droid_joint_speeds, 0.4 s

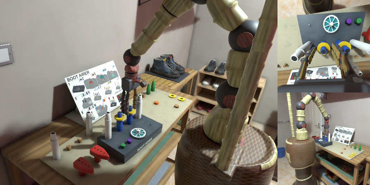R joints -7 3 37 104 1 37 8, 492 61 162, -1 0 -100, 3 100 0, 64. Torso joints 252. Camera -85 816 741, 51 -73 -45, -80 -60 6

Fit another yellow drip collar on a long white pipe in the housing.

[0.01, -0.12, -0.11, 0.02, 0.00, 0.22, -0.01, 0.52, 0.000]
